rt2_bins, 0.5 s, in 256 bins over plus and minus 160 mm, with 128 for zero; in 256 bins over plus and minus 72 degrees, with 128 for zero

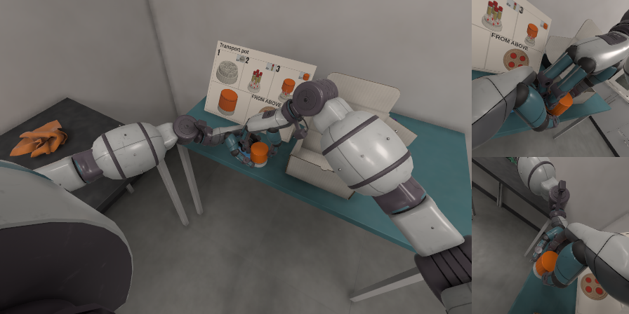R 578 200 131, 0 -1 -100, -6 100 -1, 49, tips 20 22 153, 34 91 155, 9 91 154. L 581 210 91, -13 -87 -48, -99 14 2, 32, tips 20 -22 153, 22 -93 155, 9 -56 78. Base. Head 29 50. Camera 122 37 673, 56 31 -77, 48 -88 0

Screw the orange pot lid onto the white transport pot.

0 127 128 129 128 128 64 182 128 128 128 128 128 128 128 128 128 127 128 128 129 128 150 220 128 128 128 128 128 128 128 128 128 128 128 128 128 128
